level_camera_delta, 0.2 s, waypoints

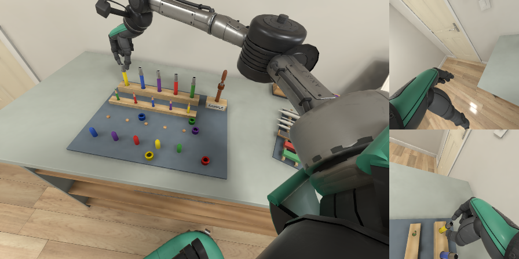R -221 288 526, -8 99 -12, -79 1 62, 14, tips 15 26 125, 15 67 126, 6 44 75, -10 40 67, -21 39 60. L -451 -81 96, 0 100 0, 76 0 -65, 96, tips 15 12 123, 21 -106 124, 4 -106 125, -13 -107 122, -28 -104 102. Base. Head -32 39. Camera 1209, 9 76 64, 99 -12 0

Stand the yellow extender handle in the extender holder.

R500519499500500501499t500501499i500500500m500501500r500499499l500500500 L500500500 B500500500 E500500
